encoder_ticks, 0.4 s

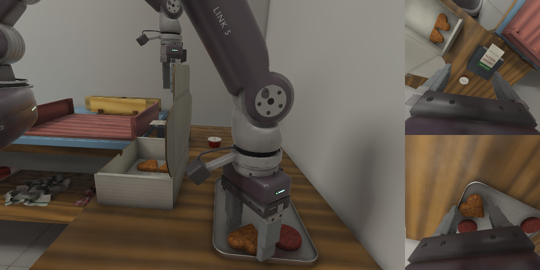R joints 14 47 19 80 3 31 -26, 512 -298 25, 5 1 -100, -17 99 1, 65. L joints -3 27 10 88 0 55 3, 498 167 212, 0 0 -100, 0 100 0, 94. Torso joints 674. Base. Camera 326 -541 284, 36 88 -30, 93 -36 4
2210,2587,2263,2963,2080,2399,1750,65,2017,2355,2164,3050,2048,2671,2080,94,674,0,0,2048

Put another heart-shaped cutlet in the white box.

2181,2580,2270,2973,2072,2383,1785,60,2016,2356,2164,3049,2048,2671,2080,94,674,0,0,2048
